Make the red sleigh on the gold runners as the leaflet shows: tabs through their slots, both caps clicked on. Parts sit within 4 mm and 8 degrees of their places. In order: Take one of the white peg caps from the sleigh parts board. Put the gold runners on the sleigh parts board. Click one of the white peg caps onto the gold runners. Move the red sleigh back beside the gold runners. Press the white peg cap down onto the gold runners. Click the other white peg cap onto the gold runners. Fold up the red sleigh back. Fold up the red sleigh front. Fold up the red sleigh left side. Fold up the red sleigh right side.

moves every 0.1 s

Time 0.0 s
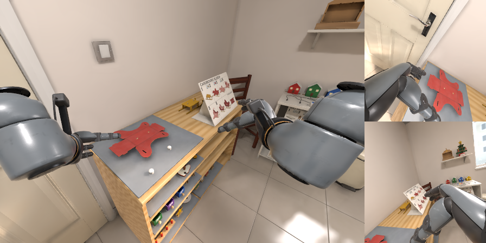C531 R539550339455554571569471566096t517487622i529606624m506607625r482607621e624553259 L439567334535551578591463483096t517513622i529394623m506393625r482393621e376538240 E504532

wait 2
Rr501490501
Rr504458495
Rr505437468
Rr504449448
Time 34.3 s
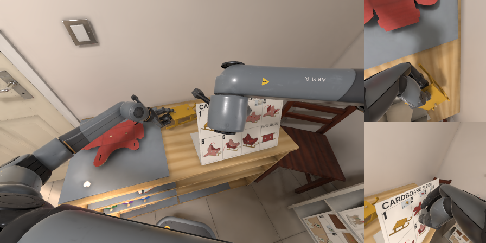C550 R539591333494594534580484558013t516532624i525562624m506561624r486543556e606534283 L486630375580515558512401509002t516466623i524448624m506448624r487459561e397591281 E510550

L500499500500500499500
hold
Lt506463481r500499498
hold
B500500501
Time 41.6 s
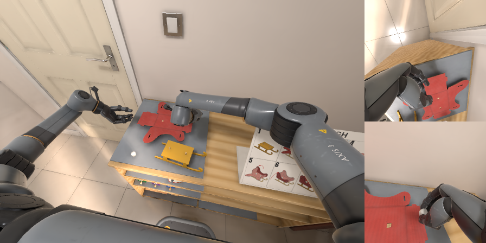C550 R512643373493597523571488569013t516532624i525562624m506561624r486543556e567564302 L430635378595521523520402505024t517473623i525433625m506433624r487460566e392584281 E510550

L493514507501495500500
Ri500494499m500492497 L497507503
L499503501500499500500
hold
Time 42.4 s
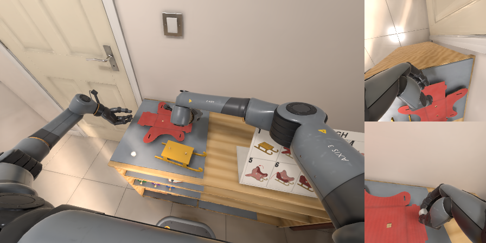C550 R512643373493597524571488569013t516532624i525562625m506562625r486543556e567564302 L427640382594520529520402506024t517473623i525433625m506433624r487460566e393586282 E510550

R498516498 L508498503506501500500
R499515499 L507498503505501500500
R500513499 L504499502504500500500
R500511499 L502499501
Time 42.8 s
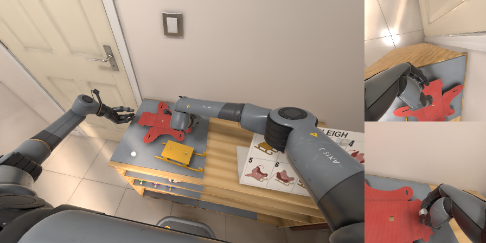C550 R511651372493597523571488569013t516532624i525562625m506562625r486543556e564567301 L430639383594518530520402497024t517473623i525433625m506433624r487460566e393587280 E510550

R500507499
R500504500 L501500500
hold
R500502500
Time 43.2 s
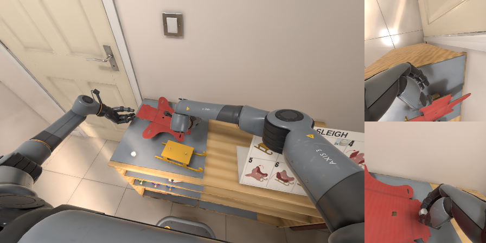C550 R511653372493597523571488569013t516532624i525562625m506562625r486543556e564569301 L431639383594518530520402496024t517473623i525433625m506433624r487460566e393587280 E510550

hold
hold
hold
L504495501500500503500
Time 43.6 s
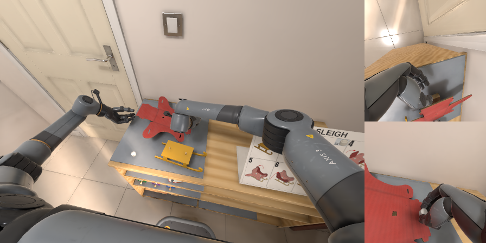C550 R511653372493597523571488569013t516532624i525562625m506562625r486543556e564569301 L431639383594518530520402496024t517473623i525433625m506433624r487460566e393588280 E510550

L509490502501501505500
L513488504501501505500
L515490505501500505500
L516496505
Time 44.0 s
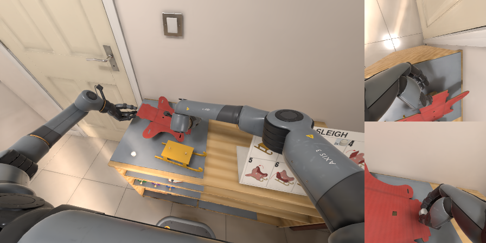C550 R511653372493597523571488569013t516532624i525562625m506562625r486543556e564569301 L436635385592525530527404495024t517473623i525433625m506433624r487460566e392584281 E510550

L516502505
Ri500493497 L516504505e508506506
L513503504e507506505
L507502502
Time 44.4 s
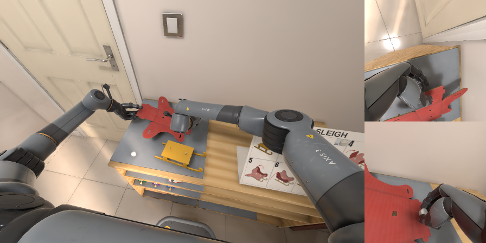C550 R511653372493597523571488569013t516532624i525562624m506562625r486543556e564569301 L442637387592525530528404495024t517473623i525433625m506433624r487460566e395586283 E510550

L502500501500500501500
L500500500
hold
Lt500499500i500503500m500502500
